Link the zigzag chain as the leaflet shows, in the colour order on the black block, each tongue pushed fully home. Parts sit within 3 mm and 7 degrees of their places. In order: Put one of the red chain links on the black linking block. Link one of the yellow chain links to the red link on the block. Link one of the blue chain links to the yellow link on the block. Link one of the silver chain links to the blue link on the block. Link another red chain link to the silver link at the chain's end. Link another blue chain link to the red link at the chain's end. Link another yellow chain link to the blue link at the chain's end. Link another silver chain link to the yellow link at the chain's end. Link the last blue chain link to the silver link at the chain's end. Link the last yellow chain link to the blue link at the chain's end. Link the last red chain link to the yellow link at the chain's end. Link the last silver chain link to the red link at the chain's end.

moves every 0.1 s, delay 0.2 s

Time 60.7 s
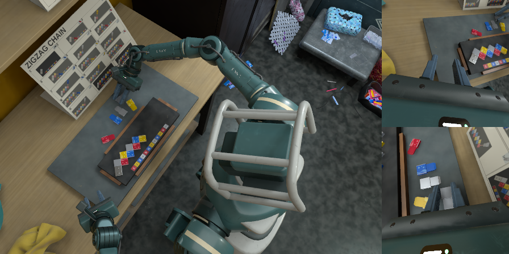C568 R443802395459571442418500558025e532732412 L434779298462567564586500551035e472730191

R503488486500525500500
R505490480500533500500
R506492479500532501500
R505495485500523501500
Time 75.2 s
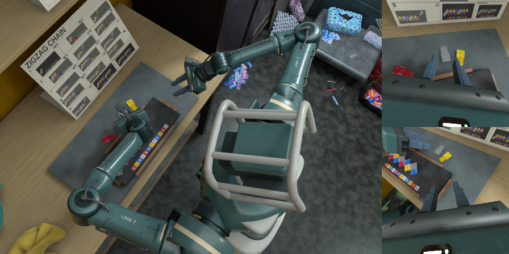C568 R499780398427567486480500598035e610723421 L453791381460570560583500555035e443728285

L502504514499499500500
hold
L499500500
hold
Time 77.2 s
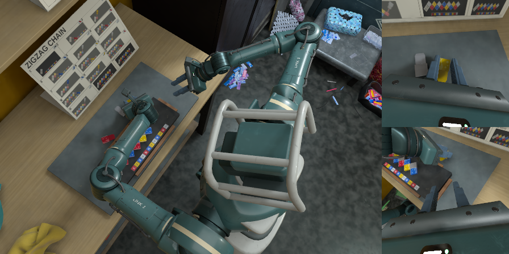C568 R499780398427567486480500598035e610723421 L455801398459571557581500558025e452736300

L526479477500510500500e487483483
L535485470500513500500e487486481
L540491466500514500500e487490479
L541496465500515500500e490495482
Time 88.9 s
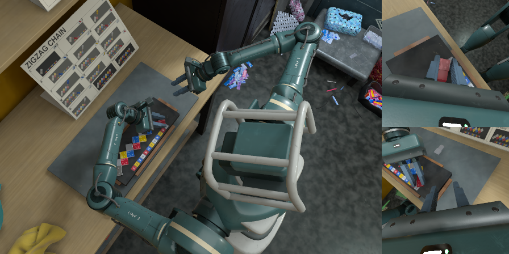C568 R499780398427567486480500598035e610723421 L491797373570570513518501402025e450749291

L497501500
L495501499
L492501499
L489501498
L487501498
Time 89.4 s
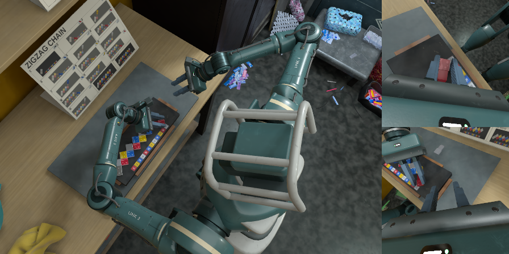C568 R499780398427567486480500598035e610723421 L491797373570570513518501402025e449749291

L487500498
L489500499
L492500500
L495500500
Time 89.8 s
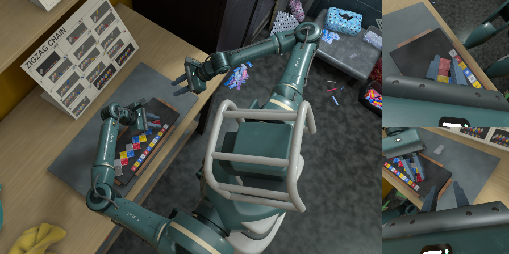C568 R499780398427567486480500598035e610723421 L486797372570570513518501402025e449749290

hold
hold
hold
hold
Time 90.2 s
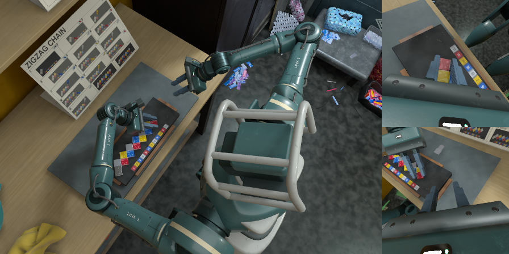C568 R499780398427567486480500598035e610723421 L483797372570570513518501402025e449749290

L501500499500500500510
hold
hold
hold
R498501500500501500500 L500499500
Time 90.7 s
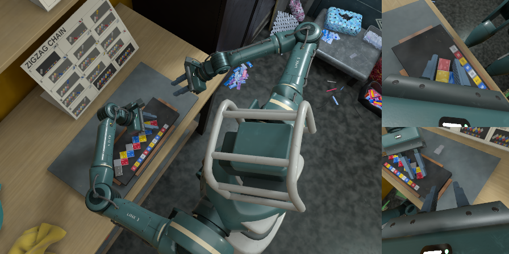C568 R499780398427567486480500598035e610723421 L483797372570570513518501402034e449749290

R489503498500505500500 L500493500
R479506494500510499500e470496513 L498487499500499500500
R468509491500515498500e453503517 L491488492500493500500
R461510489500519499500e440508516 L485491483500487499500e482494465
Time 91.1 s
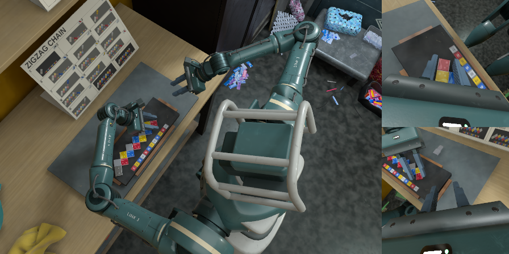C568 R498780398427567488483500599035e608722422 L484796371570570513518501402035e448748290

R456509488499521500500e430511512 L477492472500481499500
R454509487499522500500e423511506 L470491464500476499500
R453511487499522499500e419512496 L466490459501473499500
R453512487500522499500e421514488 L465490458501473498500
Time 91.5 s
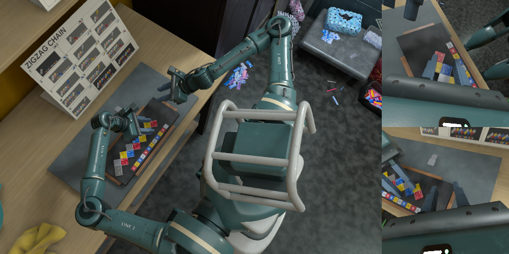C568 R482784393428569506508500600035e584724428 L478792365567570525534500406035e442745276

R454513487500521499500 L465489457501473498500
R456514488500521499500 L465489457501472499500
R464514490499518499500 L465488457501472499500
R474512492499513499500 L464486457501472499500
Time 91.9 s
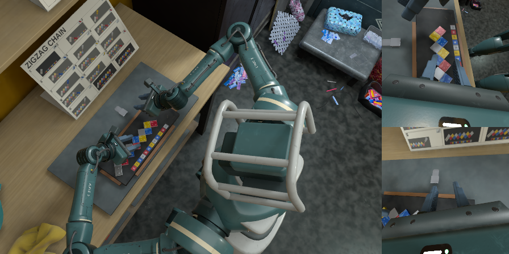C568 R463789387434570527538500593035e551730423 L464787347553568550568501427035e439742245

R486507497500508499500 L470486463500476499500
R495503499 L479488473500482499500
L488493486500490499500
L495498495
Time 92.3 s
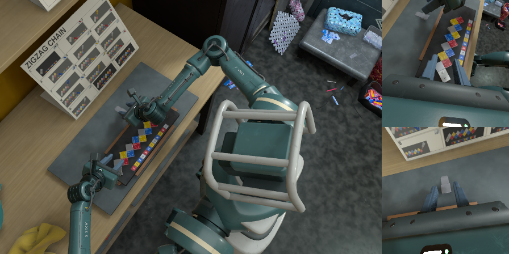C568 R451794384441571539555500584035e535735414 L451782331533567567590500456035e447736219

hold
hold
R496507503 L500500500
R492514505
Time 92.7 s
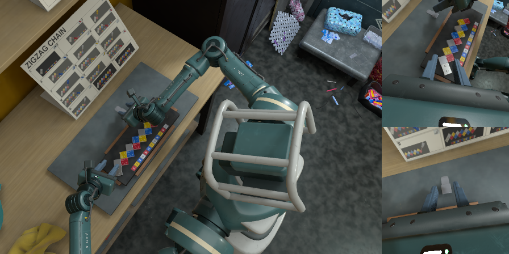C568 R451794383442571540556500583035e534735413 L447780326525567570595500467035e449734214

R492517504
R495515502500500500497
R498511500
R500507500500500500497
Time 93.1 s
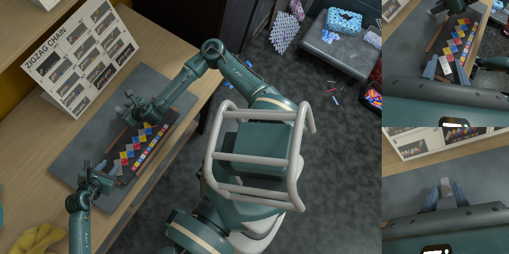C568 R448799385442571540556500583035e533738412 L447780326525567570594499467035e449734214

hold
R500501500500500500497
R500500500
R500500500500500500497
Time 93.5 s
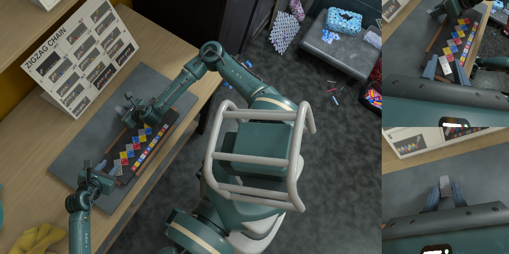C568 R448802385442571540556500583029e533739412 L447780326525567570594499467035e449734214

hold
hold
R500493501
R500486501500498501500
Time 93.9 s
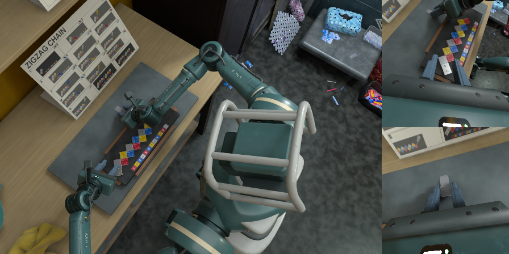C568 R448802385442571540556500583025e533739412 L447780326525567570594499467035e449734214

R503482500503491505500
R507482500506482510500
R511484500506474513500
R514487500505468515500
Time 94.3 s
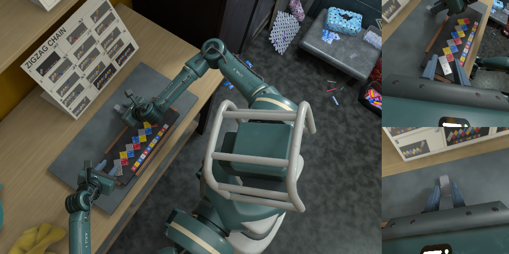C568 R448798385438569538552500586025e535737414 L447780325525567570594499467035e449734214

R515491499504465515500
R516493499502465513500
R516495499500464511500
R517497499499463508500
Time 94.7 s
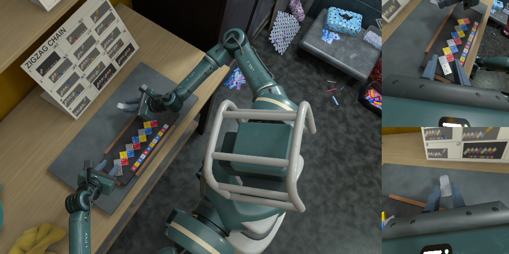C568 R454792385415551509511500599025e555736424 L447780326525567570594499467035e449734214

R518499499499462505500
R517498499499462503500
R517499499500462500500
R517500499502462498500
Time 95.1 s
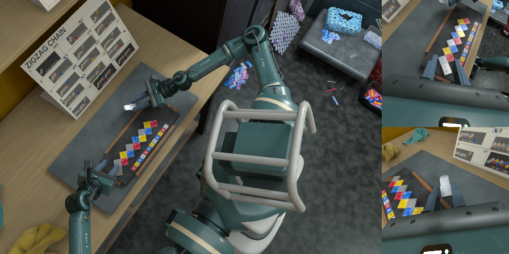C568 R460790384414541469466500594025e571736427 L447780326525567570594499467035e449734214

R516500498504462496500
R516502498506463495500
R515502498509464495500
R515503498512464495500e456487488
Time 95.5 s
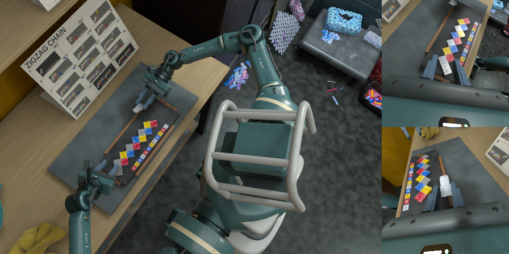C568 R468790384448543426418499557025e565734426 L447780326525567570594499467035e449734214

R514504497515465496500
R513506497517467498500
R510506498515474499500
R506504499511482500500
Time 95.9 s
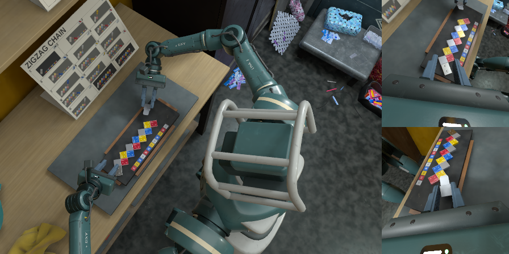C568 R475791384492558419400499509025e548730422 L447780326525567570594499467035e449734214

R503503500506491500500
hold
hold
hold
